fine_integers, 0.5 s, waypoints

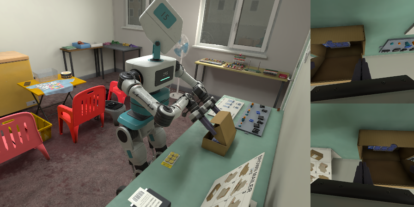R 515 3 906, 83 -4 -56, 8 100 5, 2. L 514 198 907, 82 5 -57, -9 99 -4, 2. Base. Camera 764 -951 1520, -52 73 -44, 80 60 5
51546,338,90567,1145,21652,112,182,51393,19820,90704,-1270,21700,64,181,0,0,0

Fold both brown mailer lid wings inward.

50295,298,88278,654,19083,224,17,50139,19846,88163,-637,19061,-33,0,21,1,0
